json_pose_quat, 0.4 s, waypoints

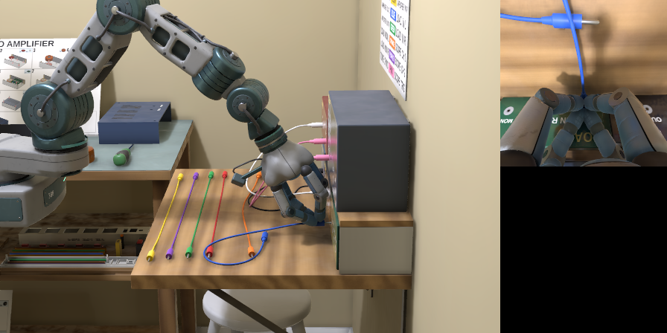R 735 -168 47, 49 -2 -87, 64 68 34, 4, tips 0 -13 155, 14 0 155, 0 10 154, -9 0 154. Base. Camera 670 -1697 604, -4 96 -29, 100 3 -2
{"arm": {"position": [0.735, -0.168, 0.047], "rotation": [0.236, 0.387, 0.887, 0.091], "gripper": 0.004, "thumb": [0.000, -0.013, 0.155], "index": [0.014, 0.000, 0.155], "middle": [0.000, 0.010, 0.154], "ring": [-0.009, 0.000, 0.154]}, "base": [0.000, 0.000, 0.000]}

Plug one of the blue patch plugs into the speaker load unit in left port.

{"arm": {"position": [0.740, -0.167, 0.048], "rotation": [0.237, 0.387, 0.887, 0.091], "gripper": 0.000, "thumb": [0.000, -0.004, 0.150], "index": [-0.002, 0.000, 0.146], "middle": [0.000, -0.004, 0.146], "ring": [0.005, 0.000, 0.146]}}
